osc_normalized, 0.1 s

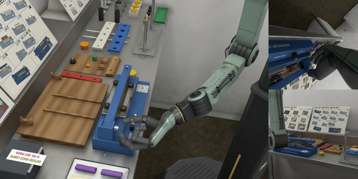R 141 483 106, 76 65 2, -52 63 -57, 30, tips 19 32 149, 31 81 150, 8 81 149, -14 48 80. Base. Camera -379 912 855, 57 -50 -65, -63 -77 4

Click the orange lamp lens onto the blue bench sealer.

[0.001, -0.006, 0.027, 0.000, 0.000, 0.000, 0.48, 0.000, 0.000, 0.000, 0.000, 0.000, 0.000, 0.000, 0.000, 0.000, 0.000, 0.000, 0.000, 0.000, 0.000, 0.000]
